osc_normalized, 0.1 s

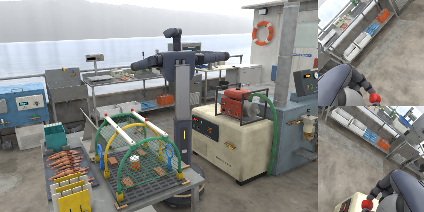R 497 -322 424, 0 0 -100, 100 8 0, 6, tips 15 31 124, 15 60 126, 7 44 68, -10 41 60, -21 40 55. L 507 60 418, 0 0 -100, -100 0 0, 6, tips 15 -31 124, 16 -60 125, 6 -45 64, -10 -42 58, -21 -41 52. Base. Camera -2083 626 829, 94 -19 -29, -21 -98 -3

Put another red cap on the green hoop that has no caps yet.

[0.000, 0.000, 0.000, 0.000, 0.000, 0.000, 1.00, 0.000, 0.000, 0.000, 0.000, 0.000, 0.000, 0.000, 0.000, 0.000, 0.000, 0.000, 0.000, 0.000, 0.000, 0.000, 0.000, 0.000, 0.000, 0.000, 0.000, 0.000, 1.00, 0.000, 0.000, 0.000, 0.000, 0.000, 0.000, 0.000, 0.000, 0.000, 0.000, 0.000, 0.000, 0.000, 0.000, 0.000, -0.006, 0.000, -0.002]
